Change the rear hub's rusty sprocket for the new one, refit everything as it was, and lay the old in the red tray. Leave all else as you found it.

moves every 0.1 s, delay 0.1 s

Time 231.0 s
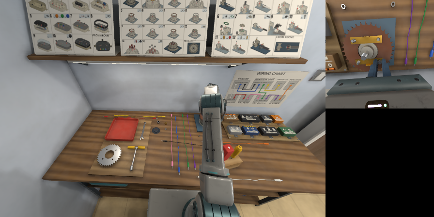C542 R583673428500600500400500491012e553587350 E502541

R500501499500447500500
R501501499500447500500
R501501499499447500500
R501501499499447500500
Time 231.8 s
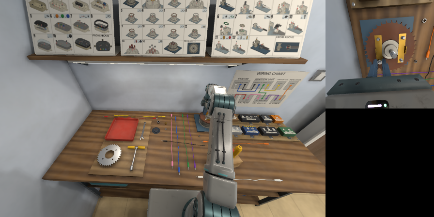C542 R583673428500600500509500400012e561585347 E502541

R501501500500447500500
R501501500500451500500e508500498
R501501500500469500500
hold
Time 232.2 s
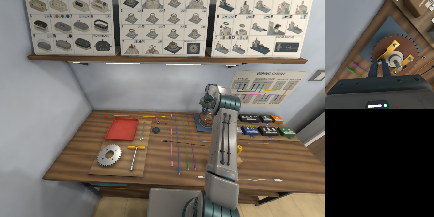C542 R583673428500600500573500431012e566585346 E502541

hold
hold
R501501501500503500510
R501501501500507500506
R501501500500516500500
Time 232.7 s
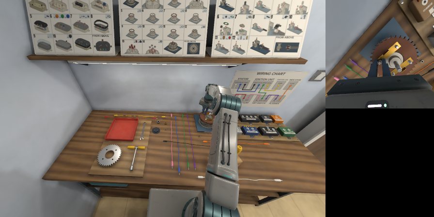C542 R583673428500600500575500434020e566585346 E502541

R500499500500527500500
R499499500500539500500
R499500500500548500500
R500500500500552500500
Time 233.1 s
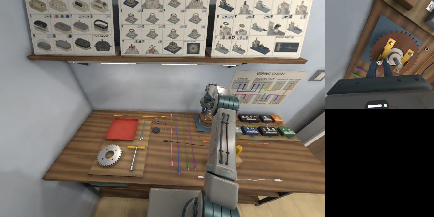C542 R583673428500600500552500415018e564586347 E502541

R500499500500553500500
R500500500500553500500
R500500500500552499500e486501504
R501500500500552499500
